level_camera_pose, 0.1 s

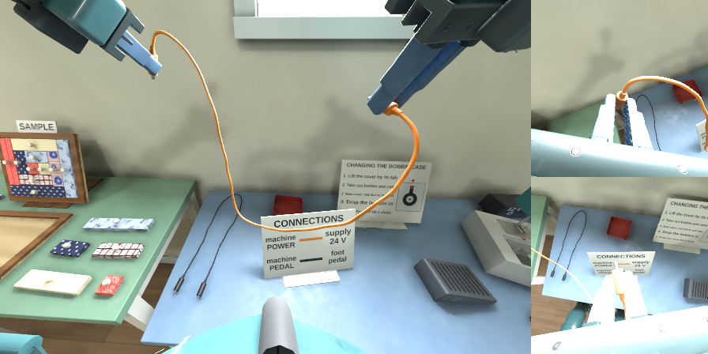R 140 54 213, -10 88 46, 95 -6 30, 12. L -182 26 321, 8 62 78, 79 44 -42, 13. Base. Head 3 38. Camera 530, 0 61 79, 100 0 0
R535514303490588546595494530012 L454507330508562578579544458013 B500500500 E500500

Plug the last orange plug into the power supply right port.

R535514303490588546595495531000 L455506330508562578579544458000 B499495499
